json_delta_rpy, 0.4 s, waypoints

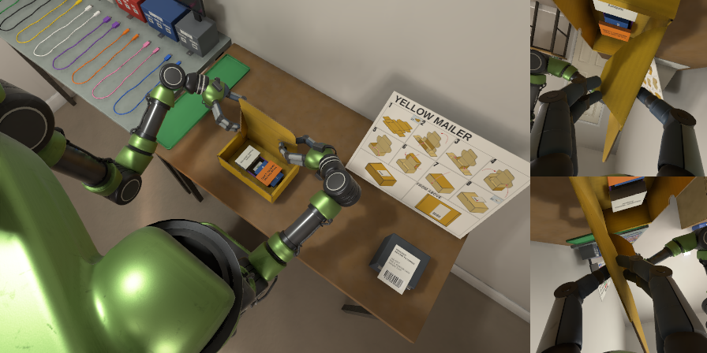R 499 -85 970, -6 93 -37, -99 0 16, 4, tips 0 -13 142, 12 4 145, -12 12 144. L 486 78 970, -8 -93 -37, 98 -2 -17, 46, tips 0 32 145, 12 -32 146, -12 -30 147. Base. Camera 135 -301 1757, 29 24 -93, 61 -79 -2

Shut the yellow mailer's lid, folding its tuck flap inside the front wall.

{"right": {"position": {"x": 0.1, "y": 0.6, "z": -7.5}, "rotation": {"roll": -0.3, "pitch": 0.6, "yaw": -0.1}, "grip": 0.00, "thumb": {"thumb_x": 0.0, "thumb_y": 15.1, "thumb_z": -6.9}, "index": {"index_x": 0.0, "index_y": -13.7, "index_z": -6.4}, "middle": {"middle_x": 0.0, "middle_y": -12.6, "middle_z": -5.1}}, "left": {"position": {"x": 46.5, "y": 44.6, "z": 30.6}, "rotation": {"roll": 17.1, "pitch": 1.8, "yaw": -0.7}, "thumb": {"thumb_x": 0.0, "thumb_y": -0.4, "thumb_z": 0.1}, "index": {"index_x": 0.0, "index_y": -0.5, "index_z": -0.2}, "middle": {"middle_x": 0.0, "middle_y": -1.0, "middle_z": 0.0}}}
